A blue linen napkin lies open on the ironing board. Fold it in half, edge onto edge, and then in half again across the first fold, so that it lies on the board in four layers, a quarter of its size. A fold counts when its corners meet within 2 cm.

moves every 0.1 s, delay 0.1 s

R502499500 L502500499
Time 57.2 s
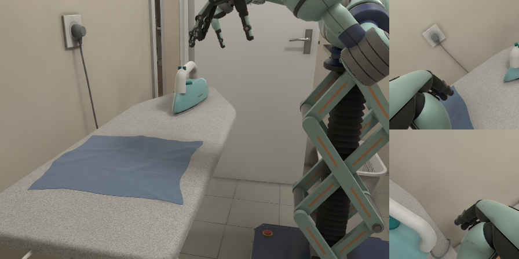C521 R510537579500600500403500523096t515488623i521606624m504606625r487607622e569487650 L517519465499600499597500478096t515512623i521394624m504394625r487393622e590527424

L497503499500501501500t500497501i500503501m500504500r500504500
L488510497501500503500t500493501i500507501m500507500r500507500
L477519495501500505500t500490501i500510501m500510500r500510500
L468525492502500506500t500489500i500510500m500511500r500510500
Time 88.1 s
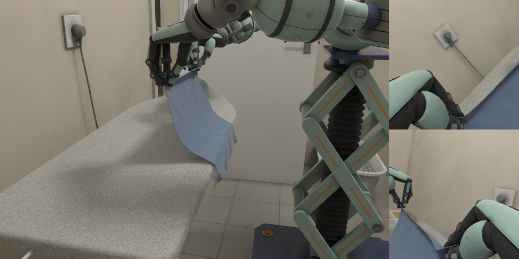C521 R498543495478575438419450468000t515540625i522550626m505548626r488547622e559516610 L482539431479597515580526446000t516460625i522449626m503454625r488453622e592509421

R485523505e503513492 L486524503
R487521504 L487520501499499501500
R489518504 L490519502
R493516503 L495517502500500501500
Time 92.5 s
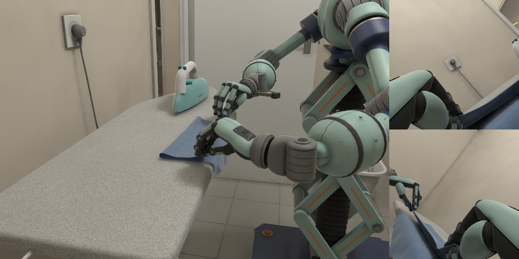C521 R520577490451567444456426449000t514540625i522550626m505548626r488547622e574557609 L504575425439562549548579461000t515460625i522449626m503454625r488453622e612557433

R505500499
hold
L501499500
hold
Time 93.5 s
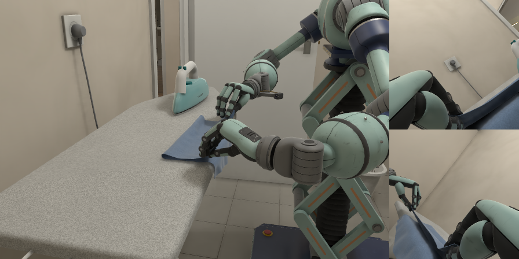C521 R522577489451567444456426449000t514540625i522550626m505548626r488547622e574557609 L507576424439562549548579461000t515460625i522449626m503454625r488453622e613559434

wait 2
R505501499 L504501499
R509503497 L508503498
R511504496 L510504498
R511504496 L510504498
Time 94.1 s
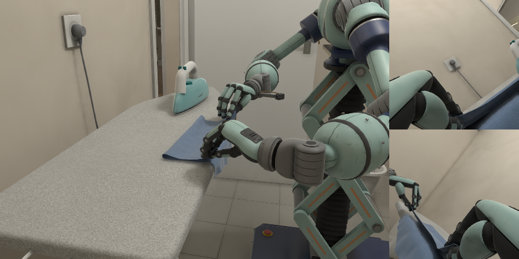C521 R523577489451567444456426449000t514540625i522550626m505548626r488547622e575558609 L508576424439562549548579461000t515460625i522449626m503454625r488453622e614559434

R510505497 L508505498
R510506497 L508506498
R509505497 L508506499
R508505497 L507505499
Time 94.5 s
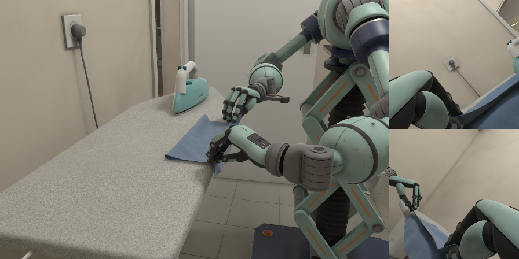C521 R527580487451567444457426449000t514540625i522550626m505548626r488547622e577561608 L511579423439562549548579461000t515460625i522449626m503454625r488453622e615560435

R506502499e505506499 L505503499
R503500500
hold
hold
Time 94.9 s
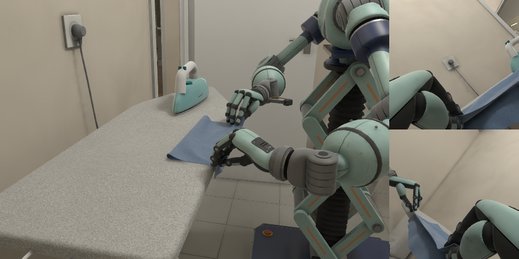C521 R529581487451567444456426449000t514540625i522550626m505548626r488547622e579563607 L513580422439562549548579461000t515460625i522449626m503454625r488453622e616561435

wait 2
R501498499r500501500 L501498501m501503499
R500497498t501501500i499504501m499508502r498512503 L500497501t500498499i499499500m500492502r498489502
R499497498t500472503i500532504m498535504r497538505 L499497501t499523502i500474503m499468504r498472504
R500497499t501451499i500552500m499551501r499549502 L500497501t500542500i500460501m500451501r498456501
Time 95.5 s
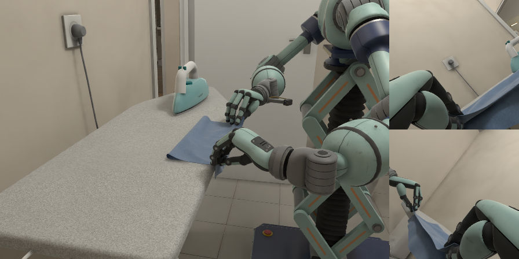C521 R528581487451567444456426449000t514540625i522551626m504549626r487550623e579563607 L512580422439562549548579461000t515460625i522448626m504452625r487451622e616560435

R503497504t501453497i499544498m501541498r501541498 L506497497t500542499i499459498m501462498r500461498
R505496510i499527495r503521496 L512496493m501481497r502476496
R506496514t500489497m501512497r502512496 L514495491t500510498m500492498r502490497
R507495516m500507498 L514495491m500495499
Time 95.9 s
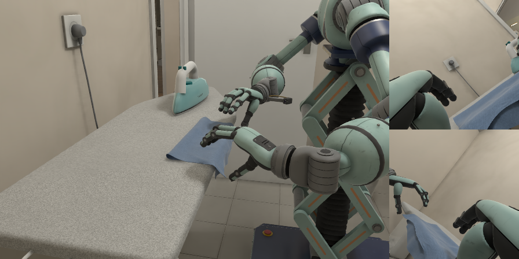C521 R529580488451567444456426449094t515492624i521601626m504599627r487600624e579563609 L514579421439562549548579461082t515502625i521405626m504406626r486404623e617560435

R507496515 L514496490i500499500
R506498514 L513494492
R504504510e500500511 L510484499499500498500e507491494
R502508506 L506473506498499495500e513486491
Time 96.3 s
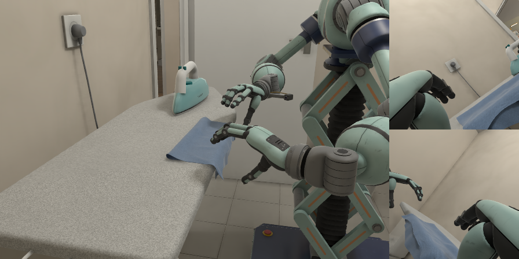C521 R531579494451567444456426449096t515488623i521604625m504606625r488607622e579563615 L519577417439562549548579461088t515505624i521402625m504401625r487401621e620559434

R501511502 L503465512497498493500
R501511500500501500500 L500463515497497493500
R500510499 L497465519497497492500
R500508499499501501500 L494468522497497492500
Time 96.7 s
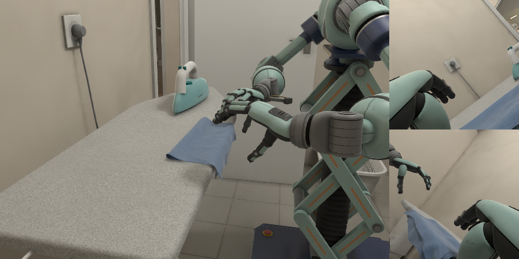C521 R531583496451567444456426450096t515488623i521604625m504606625r488607622e581566616 L521565421443569545556572459088t515505624i521402625m504401625r487401621e628553431

R500506500 L490474526497498492500e498475486
R500503500 L487479528496498492500
R500501500 L484484531496498492500
R500501499 L482487532497498493500e480483490
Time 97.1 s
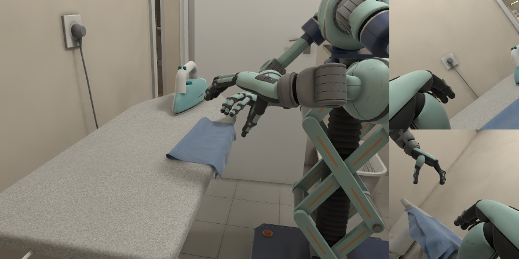C521 R530586496450566444456425451096t515488623i521604625m504606625r488607622e583568616 L517554431451578539566562458088t515505624i521402625m504401625r487401621e632544426

R500502499500501501500 L482492533497498493500e476485491
R500502499 L482494533497497493500e474484491
R500502499 L482497534497498493500e471483491
R500501499499500500500 L482499534497498494500e467483492
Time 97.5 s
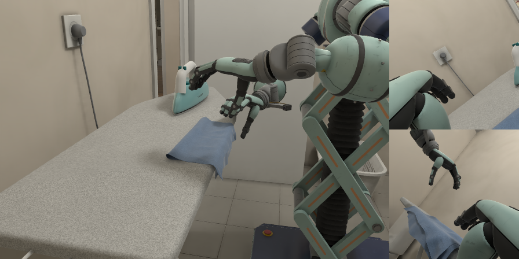C521 R530587496449566444456424451096t515488623i521604625m504606625r488607622e584569615 L509551445459585533574552458088t515505624i521402625m504401625r487401621e627538423

R500501499 L482501534497498494500e464482493
R500502499 L483502533497498494500e464474492
R500502498500501501500 L485503534497498494500e463467492
R500502498 L486505535497498493500e460470495
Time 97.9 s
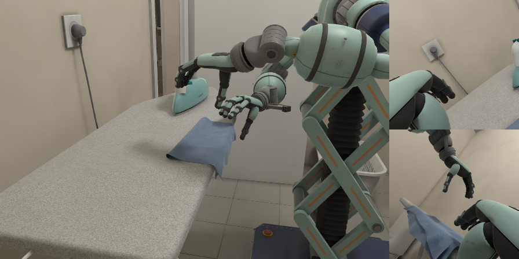C521 R529588495449565444456424452096t515488623i521604625m504606625r488607622e585570614 L501552458466590527580543458088t515505624i521402625m504401625r487401621e617532421

R500501498 L488506535498498493500e457470498
R499501499 L488506534497498493500e455466500
R498501499499501500500 L490507536497498493500e454460502
R496501499 L492506536497498493500
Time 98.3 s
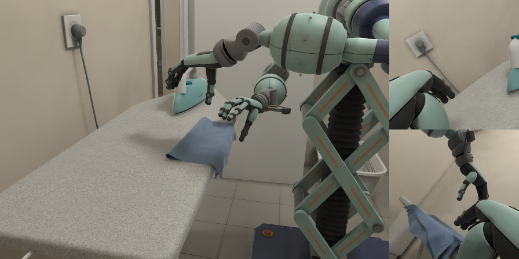C521 R528589495448565444457424452096t515488623i521604625m504606625r488607622e586571613 L495555473475594522585532459088t515505624i521402625m504401625r487401621e605523419

R494502499 L495508536497498493500
R492502500 L497508536497497492500
R491502501 L498508535497497492500
R490501501 L499508532497498493500
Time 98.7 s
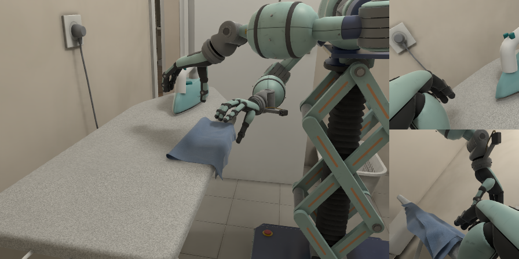C521 R526590494448564444456423453096t515488623i521604625m504606625r488607622e587572611 L491559488485597517590521461088t515505624i521402625m504401625r487401621e590509421

R488501497 L500507526497498494500
R488500491e495494485 L501505519498498496500
R490500484 L502502510499499498500
R492500480
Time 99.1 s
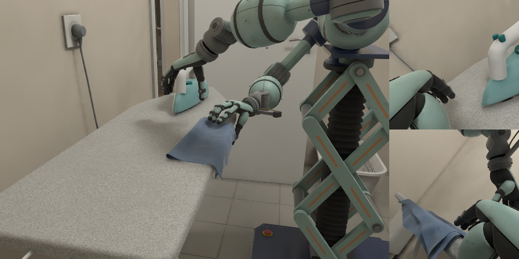C521 R520591493448564444456423453096t515488623i521604625m504606625r488607622e586571608 L491562499493599512592511463088t515505624i521402625m504401625r487401621e578497427

R495499478
R496498480
R497498485e498493481
R498498490e496492487
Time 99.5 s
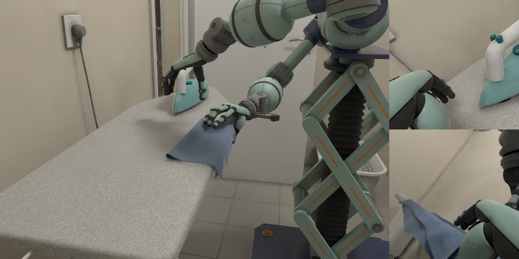C521 R517592484448564444456423453096t515487623i521604625m504606625r488607622e587569598 L491562500493599512592511463088t515505624i521402625m504401625r487401621e577497428

hold
hold
hold
hold
Rt500502501
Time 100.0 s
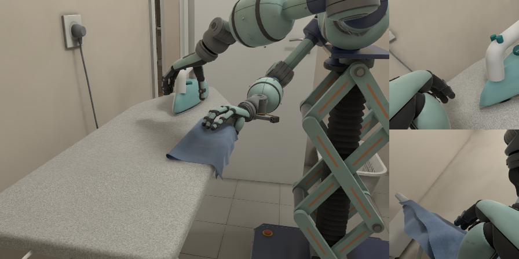C521 R516592482448564444456423453096t515487623i521604625m504606625r488607622e586568595 L491562500493599512592511463088t515505624i521402625m504401625r487401621e577497428

L502499498
hold
Rt499504501
hold
Rt499505501
hold
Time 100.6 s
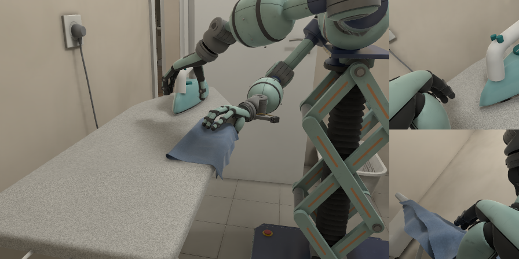C521 R517592482448564444456423453096t515485622i521604625m504606625r488607622e586568595 L491562500493599512592511463088t515505624i521402625m504401625r487401621e577497428

Rt499506502
hold
R500495499t500506503i500497501m500497500r500497500 L503499499t500497500i500503500m500503500r500504500
R501492498t500504502i500495501m500495500r500495500 L504500498t500495500i500505500m500505500r500505500
R502488498i500496500m500495500 L505500498t500495500m500505500r500506500
R504485497t499502501m500495500r500496500 L506501498t500495500i500504500m500505500r500506500
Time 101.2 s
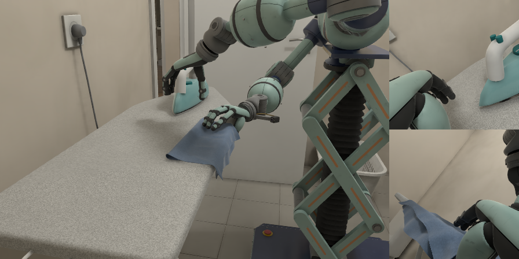C521 R517591482447564444456423454096t516488623i521601626m504604625r488604622e586568595 L491562500493599512592511463083t515502624i521405626m504404625r487404621e577497428

R506484497t498502501m500495500r500495500 L506502499500501499500t500495500i500504500m500505500r500506500
R508484497t498501500m500495500 L506505499t500495500i500505500m500505500r500505500
R510486498i500508498m500495500r500495500 L506508499499502498500t500495500i500505500m500505500r500505500
R511487498m500495500r500495500 L508512500499503498500t500496500i500505500m500505500r500505500
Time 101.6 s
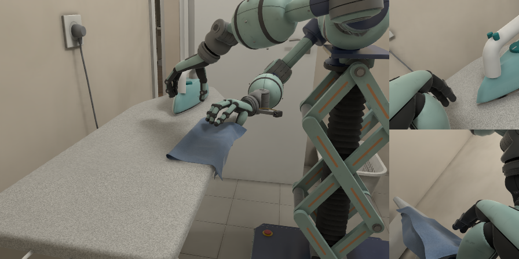C521 R518586481447564444456423454093t516489623i521595627m504597625r488598622e584566596 L493563499494599512592510462071t515496624i521410625m504410625r487412621e578498427

R510486498i500507498m500495500r500495500 L508515500499503498500t500496500i500505500m500505500r500505500
R510484498m500495500r500495500 L509517500498504497500t500496500i500505500m500505500r500505500
R509485498m500495500r500495500e491490504 L509518500498504497500t500496500i500505500m500505500r500505500e479484515
R508486499m500495500r500495500 L509517501499504497500t500496500i500505500m500505500r500505500e478482516
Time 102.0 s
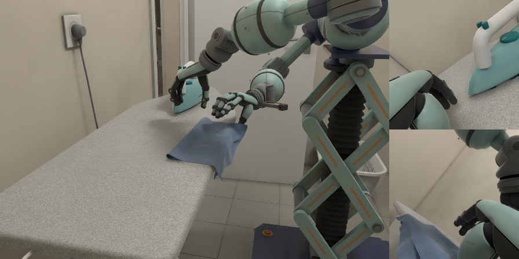C521 R522580480448564444456423453094t515488623i521603625m504591625r488592622e581564598 L495570500498599510590506458060t515491624i521417625m504416625r488418621e577498428

R506489501m500495500r499495500 L508516500499504497500t500496500i500505500m500505500r500505500
R505496501m500495500r499495500 L508515499498503497500t500496500i500505500m500505500r500505500
R504500501m500495500r500495500 L508514499499502498500t500496500i500505500m500505500r500505500
R503502501m500495500r500495500 L507511498t500496500i500505500m500505500r500505500
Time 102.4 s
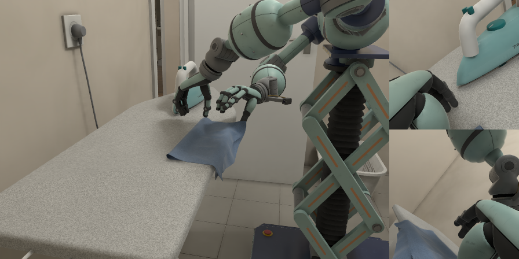C521 R524576480448564444456423453091t515488623i521604625m504585625r487585622e579561599 L498577500503600508588501453049t515486624i521423626m504423625r488424621e573495430

R503502502m500495500r500495500 L506509498t500496500i500505500m500505500r500505500e484492512
R503502502m500495500r500495500 L506506498t500495500i500505500m500505500r500505500e484488513
R503502502m500495500r500495500 L505503498t500495500i500505500m500505500r500505500e485490512
R503502502m499495500r500495500 L505501497t500495500i500505500m500505500r500505500e488494509
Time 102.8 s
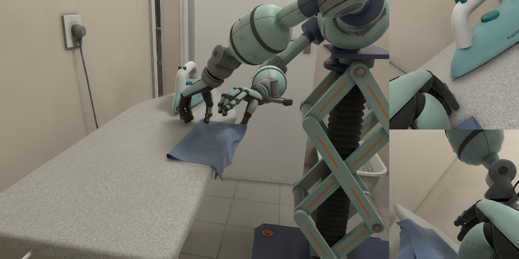C521 R525578481448564444456423453088t515488623i521604625m505578625r487579622e580562600 L500582500504600508588501452037t515481624i521429626m504429625r488430621e572494431

R503501501m499495500r500495500 L506501496t500495500i500506500m500505500r500505500e489496508
R503502501m500495500r500495500 L506502496t500495500i500506500m500505500r500505500e489496508
R503502501m500495500r500495500 L506502497t500495500i500506500m500505500r500505500e489496508
R502502501m500495500r500495500 L506502497t499495500i500506500m500505500r500505500e489496508
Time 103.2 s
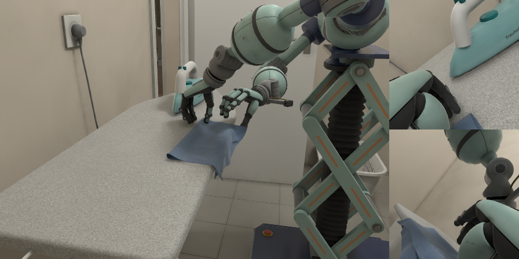C521 R526579481448564444456423453085t515488623i521604625m504572625r487573622e580563600 L500582499503600508588501452026t516476625i521436626m504435625r488437621e573494430

R502501501m500495500r500495500 L506502497t500495500i500506500m500505500r500505500e490497507
R502502501m500495500r500495500 L506503496t500495500i500506500m500504500r500505500e490497507
R503502501m500495500r500495500 L506503496t500495500i500506500m500504500r500505500e490497507
R502502501m500495500r500495500 L506504496t500495500i500506500m500504501r500505500e489496507
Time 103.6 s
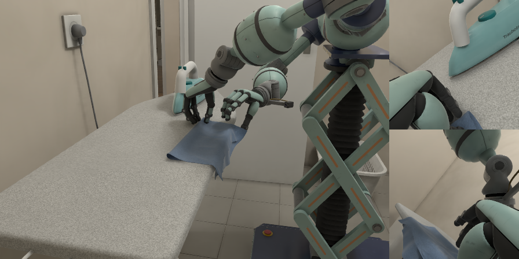C521 R526580482448564444456423453081t515488623i521604625m504566625r487566622e581564601 L502582499503600508588501452014t515471624i521443626m504441625r488443622e575495430

R502502502m500495500r500495500 L506504496t500495500i500507499m500504500r500505500e489496507
R502502502m500495500r500495500 L506505495t501495500i500507498m500505500r500505500e489496507
R502503502m500495500r500495500 L506505495t501494500m500505500r500505500e488497508
R502502501m500495500r500495500 L506505495500500499500t500499500m500504500r500504500e488497508
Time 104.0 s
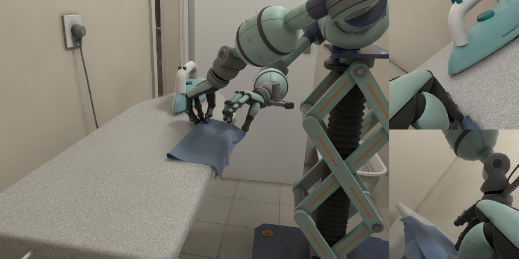C521 R527581483448564444456423453078t515488623i521604625m504559626r487560622e582565602 L503582498503600508588501452002t515465625i521451625m504446625r488449622e576496429

R501502501m500494500r500494500 L505506496t500501500m500504500
R502502501m500494500r500494500 Lm500504500
R502502501m500494500r500494500 Lt501496499i499502499m500499500
R502502501m500494500r500494500 L505506496t501491498i499504499m500500499
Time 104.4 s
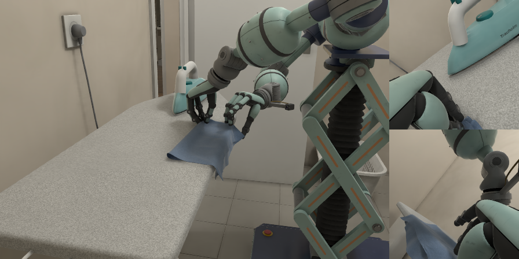C521 R528582483448564444456423453075t515488623i521604625m504553626r487553622e582566602 L503582498503600508587501451000t515464624i521451625m504451625r487453622e577497428

R502502501t500509502i500498501m500499499r500516500 Lt501487496i499506498m500500499
Rt500506501i500499500m500498499r500514500 Lt502488496m500502499
R501498500t500508501i500497500r501495499 L503502497
R500491499t500506500i500495500m500498500r500494499 L502496496
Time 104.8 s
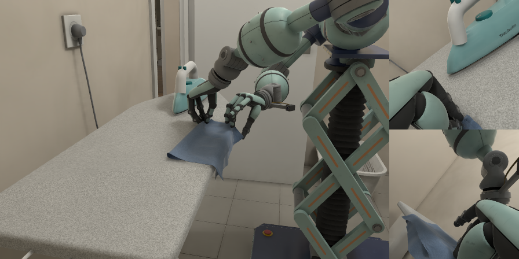C521 R528583484448564444456423453066t515494624i521602625m504548625r487561622e583567603 L504582498503600508587501451000t514462624i521450625m504450624r487453622e577497428

R499482499t500505500i500495500r500494499 L500486496
R498473497t500505500i500495500r500497500 L499474496
R498474498t500505500i500495500r500495500 L500473496t502489497
R500485498t500506500i500495500r500495500e490488501 L502484497
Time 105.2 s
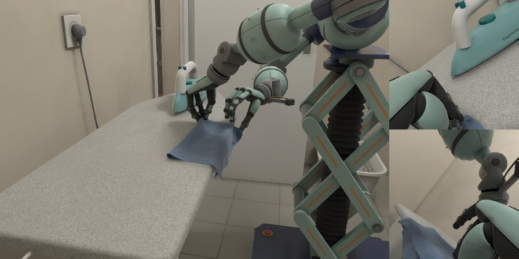C521 R527577483448564444456423453055t515501624i521596625m504546625r487553622e580563603 L503577497504600508587500451000t514461624i521451625m504450624r487453622e579496427

R501496500t500506500i500495500r500496500
Rt500507500i500495500 L502499498i499506497
Rt500508500i500495500 Lt502489496m500503499
Rt500509500i500495500m500504500r500503500 Li500507497
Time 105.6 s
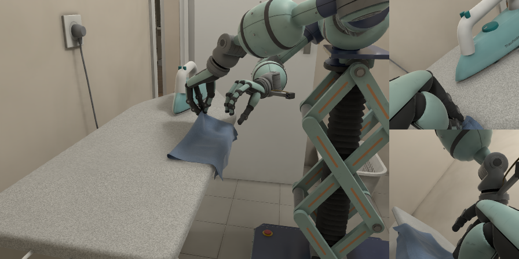C521 R527573483448564444456423453045t515508624i521589625m504546625r487548622e578561603 L503574497504600508587500451000t514460624i521451625m504450624r487453622e581496426

Rt500509500i500495500
Rt500509500i500495500
Rt500508500i500495500
Rt500508500i500495500
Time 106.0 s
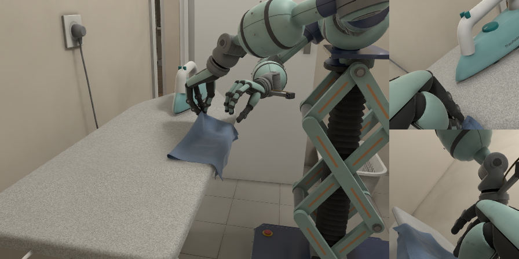C521 R527573483448564444456423453033t515519624i521583625m504550625r487550622e578561603 L503573497504600508587500451000t514460624i522452625m504450625r487453622e581496426

Rt500507500i501495500 Lt502490497
Rt500507500i501495500
Rt500506500i500495500
Rt500506500i500495500
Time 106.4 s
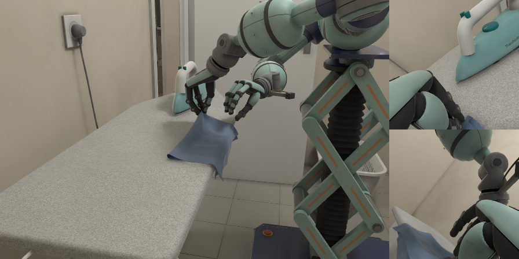C521 R527573483448564444456423453021t515528625i521577625m504550625r487551622e578561603 L503573497504600508587500451000t514459624i522453624m504449625r487453622e581496426

Rt500506500i500495500
Rt500505500i500495500
Rt499505500i500495500
Rt499505500i500495500
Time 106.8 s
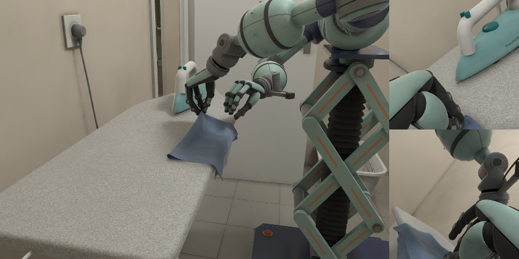C521 R527573483448564444456423453010t516535625i521570625m504550625r487551622e578561603 L503574497504600508587500451000t514459624i522452625m503449625r487453622e581496426

Rt500505500i500495500
Rt500505500i500495500
Rt500499500i500491500m500507500r500507500
R505498504500499500500t500492500i500496500m500510500r500511500 L504504498
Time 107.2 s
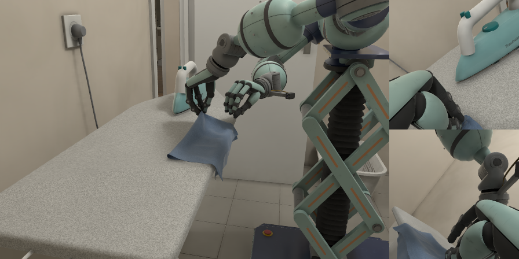C521 R527573483448564444456423453002t515541625i521564625m504550625r487551622e578561603 L503573497504600508587500451000t514459624i522452625m503449625r487453622e581496426

R509496510501499500500t500488500i500502500m500512501r501511500 L505510499
R511497515501499500500t500487500i500508500m500512501r500512500 L505514499
R512499516501499499500t500488500i500511500m500511500r500510500 L505514500
R511504516501499499500t500489500i500511500m500511500r500511500 L505513499
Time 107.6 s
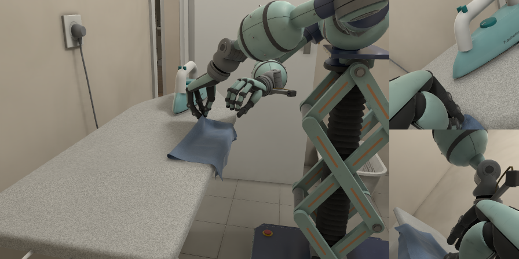C521 R530572487448565444457424452018t515530625i521563626m504564626r488563622e577561607 L503577497504600508587500451000t514459624i522452625m503449625r487453622e579496427

R508508515501498499500t500489500i500511500m500511500r500511500 L505511499
R506512513t500489500i500511500m500511500r500512500e508510515 L504507499
R504513511501499499500t500488500i500511500m500511500r500512500e510512512 L504505499
R501511507t500488500i500511500m500511500r500511500
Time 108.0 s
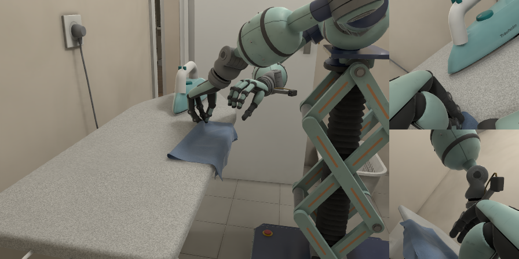C521 R533575493451566443456425450046t515517625i521577626m504578626r487578622e579563614 L504582497504600508587501451000t514459624i522453625m503450625r487453622e578497428

R499507503t500488500i500511500m500511500r500511500
R498505500t500489500i500511500m500511500r500511500 L503504498
R498505500t500490500i500510500m500510500r500510500 L501504498
R498505500 L499504499
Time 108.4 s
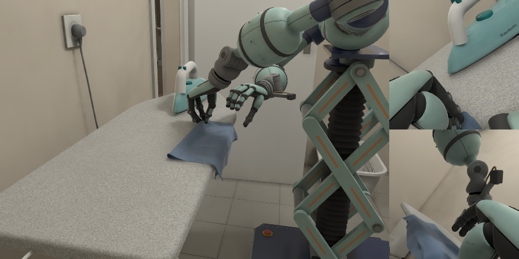C521 R533579495451567444456426450075t515502625i521592626m504592626r487592622e581566616 L504582498503600508587501451000t514459624i522453624m504450624r487453622e577497428

R498505500 L497504500
R497505500 L495504500
R497505499 L495504499
R497506499 L497504499
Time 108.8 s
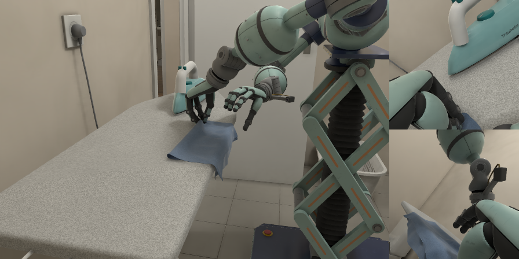C521 R532581495451567444456426450088t515495625i521598626m504598626r487598622e582567616 L502582498504600508587501451000t514460624i522453624m504451624r487453622e575495430

R498505499 L499503498
R498505500
R497505500 L500502497
R497506500
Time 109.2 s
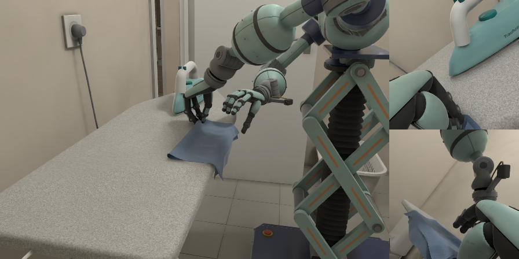C521 R531583495451567444456426450088t515495625i521598626m504598626r487598622e583568615 L501582499504600508587500451000t514460624i522453624m504451624r487453622e573494430

R498505500
R498505500
R498505500
R498505499
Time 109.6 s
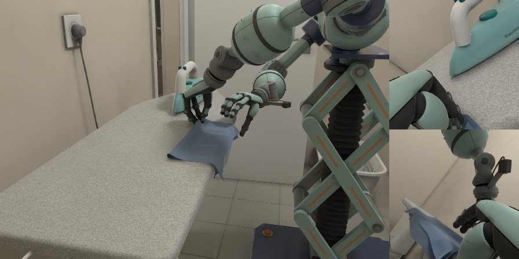C521 R529586495451567444456426450088t515495625i521598626m504598626r487598622e584569614 L501582499504600508587500451000t514460624i522453624m504451624r487453622e573494430

R498505499
R498505500
R498505500
R495503498e496495496
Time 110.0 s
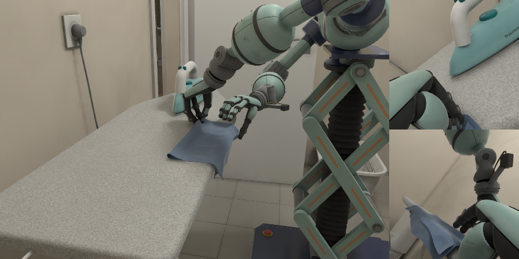C521 R528588495451567444456426450088t515495625i521598626m504598626r487598622e586571614 L501582499504600508587501451000t514460624i522453624m504451624r487453622e573494430

R490502495e492491493
R486501491
R486503487
R488501483
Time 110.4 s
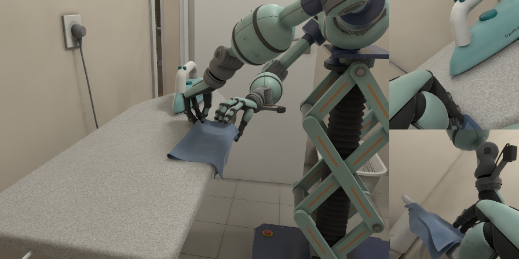C521 R525590493451567444456426450088t515495625i521598626m504598626r487598622e584569611 L501582499504600508587500451000t514460624i522453624m504451624r487453622e573494430

R491500481
R495499484
R498499489
R499499494
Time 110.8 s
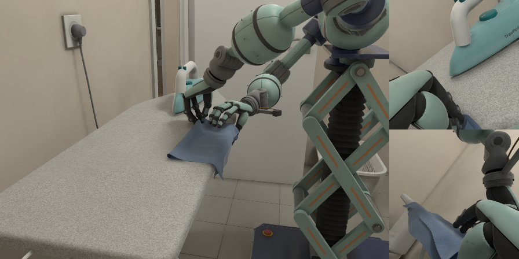C521 R520590486451567444456426450088t515495625i521598626m504598626r487598622e584568602 L501582499504600508587501451000t514460624i522453624m504451624r487453622e573494430

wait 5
R500499500
hold
hold
hold
R500502500
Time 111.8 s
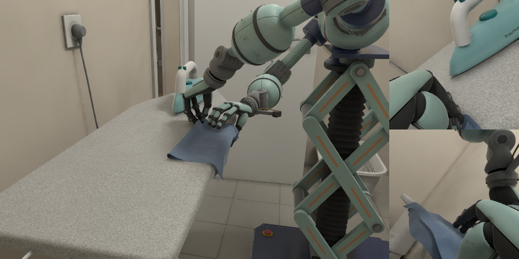C521 R520590485451567444456426450088t515495625i521598626m504598626r487598622e585568600 L501582499504600508587501451000t514460624i522453624m504451624r487453622e573494430

R501506500
R501507500
R501504499
R501502500
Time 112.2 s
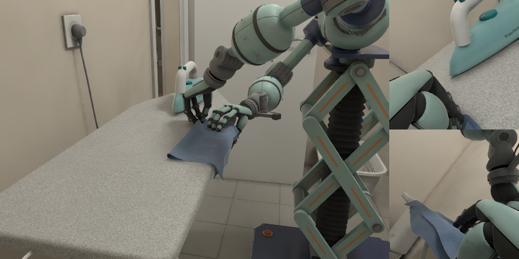C521 R520592485451567444456426450088t515495625i521598626m504598626r487598622e586569600 L501582499504600508587501451000t514460624i522453624m504451624r487453622e573494430

Rt500502500i500499500r500498499
Rt500507501i500496501m500498500r500495500
Rt500511501i500493501m500496500r500496500
Rm500495500r500497500 L502501498
